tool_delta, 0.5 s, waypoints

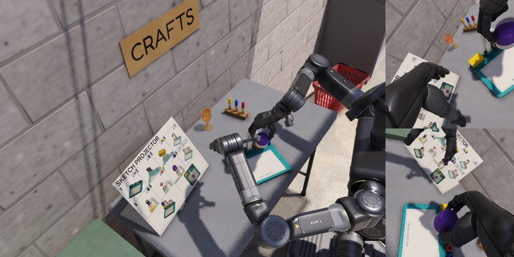R 187 1057 975, -3 100 -2, -99 -3 13, 42, tips 16 16 124, 24 74 125, 5 74 124, -10 43 56, -22 42 51. L 27 1036 857, 0 100 0, 27 0 -96, 96, tips 15 12 123, 21 -106 124, 4 -106 125, -13 -107 122, -28 -104 102. Base. Camera 1277, -7 70 71, 99 10 0

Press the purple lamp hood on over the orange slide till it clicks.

R500500496501499500486t503538489i498480495m501481494r500500500l501499500 L499499500 B500500500
